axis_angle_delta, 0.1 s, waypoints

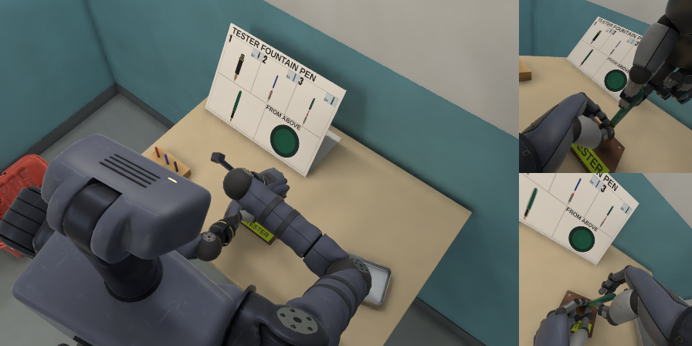R 491 7 145, 0 2 -100, 93 -36 -1, 15, tips 16 33 124, 24 61 124, 7 64 125, -10 42 60, -21 40 55. L 487 12 65, 58 -64 -50, -75 -67 -1, 0, tips 15 -39 123, 16 -56 125, 7 -45 63, -10 -43 56, -22 -42 51. Base. Camera -85 -262 1274, 47 24 -85, 45 -89 0

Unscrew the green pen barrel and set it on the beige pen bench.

right position: -0.2 0.0 -0.1; rotation: -0.04 0.02 -1.00 22.5; gripper: 1.1; thumb: -0.1 0.3 0.1; index: 0.0 -0.2 0.1; middle: -0.1 0.0 0.0; ring: 0.0 -0.2 0.7; little: 0.0 -0.1 0.5
left position: -0.1 -0.2 0.0; rotation: -0.33 0.25 0.91 0.4; thumb: 0.9 -3.2 -1.7; index: 0.8 3.6 -2.1; middle: 0.0 0.0 0.0; ring: 0.0 0.0 0.0; little: 0.0 0.0 0.0
base: 0.0 0.0 0.0
